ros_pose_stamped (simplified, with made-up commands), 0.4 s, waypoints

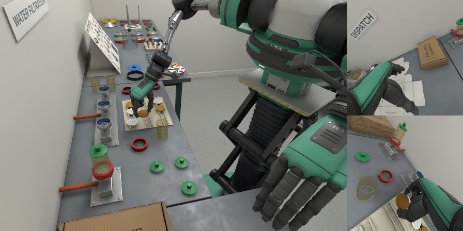R 400 -304 74, 2 0 -100, 99 12 2, 26, tips 15 18 125, 15 74 125, 6 43 69, -10 41 61, -21 40 55. L 440 270 287, 1 0 -100, -100 0 -1, 96, tips 15 12 123, 21 -106 124, 4 -106 125, -13 -107 122, -28 -104 102. Camera 714 330 585, -48 -64 -60, -82 57 3
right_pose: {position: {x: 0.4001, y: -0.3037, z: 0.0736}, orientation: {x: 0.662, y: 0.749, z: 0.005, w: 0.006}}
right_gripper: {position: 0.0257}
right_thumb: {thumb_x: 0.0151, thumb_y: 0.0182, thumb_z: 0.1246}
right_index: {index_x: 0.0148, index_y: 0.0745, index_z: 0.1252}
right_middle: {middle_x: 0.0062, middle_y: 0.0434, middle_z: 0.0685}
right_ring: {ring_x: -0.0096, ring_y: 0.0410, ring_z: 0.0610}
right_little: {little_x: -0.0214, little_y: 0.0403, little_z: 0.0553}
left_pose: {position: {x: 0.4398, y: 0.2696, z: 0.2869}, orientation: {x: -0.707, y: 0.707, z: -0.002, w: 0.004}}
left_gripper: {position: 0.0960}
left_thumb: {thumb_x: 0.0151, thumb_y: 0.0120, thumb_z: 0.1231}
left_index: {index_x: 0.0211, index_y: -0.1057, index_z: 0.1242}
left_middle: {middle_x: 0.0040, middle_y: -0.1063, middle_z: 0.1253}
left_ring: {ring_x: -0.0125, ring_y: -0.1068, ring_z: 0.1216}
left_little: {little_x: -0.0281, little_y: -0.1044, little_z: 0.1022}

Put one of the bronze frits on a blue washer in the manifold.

right_pose: {position: {x: 0.5132, y: -0.3206, z: 0.1203}, orientation: {x: 0.662, y: 0.749, z: 0.005, w: 0.007}}
right_gripper: {position: 0.0107}
right_thumb: {thumb_x: 0.0153, thumb_y: 0.0238, thumb_z: 0.1234}
right_index: {index_x: 0.0159, index_y: 0.0704, index_z: 0.1245}
right_middle: {middle_x: 0.0062, middle_y: 0.0433, middle_z: 0.0690}
right_ring: {ring_x: -0.0096, ring_y: 0.0410, ring_z: 0.0613}
right_little: {little_x: -0.0211, little_y: 0.0403, little_z: 0.0552}
left_pose: {position: {x: 0.4396, y: 0.2698, z: 0.2870}, orientation: {x: -0.707, y: 0.707, z: -0.002, w: 0.004}}
